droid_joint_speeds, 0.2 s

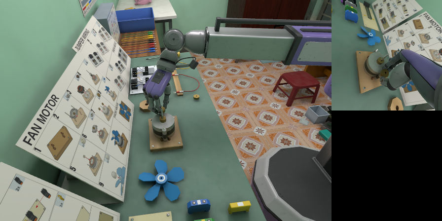R joints 8 94 230 31 -74 -59, 815 -11 86, 0 0 -100, 68 73 0, 19, tips 15 29 122, 24 63 123, 7 64 123, -8 31 78, -18 32 69. Torso joints 532. Base. Camera 816 528 538, -2 -76 -65, -99 9 -7

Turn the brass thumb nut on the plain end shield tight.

[-0.23, 0.01, -0.160, -1.11, 0.87, 2.26, 0.96, -0.001, 0.006, -0.003, 0.000, 0.000, 0.000, -0.002, -0.005, -0.001, 0.000, -0.001, -0.007, 0.007, -0.001, -0.010, 0.000, 0.000, 0.000, 0.00]
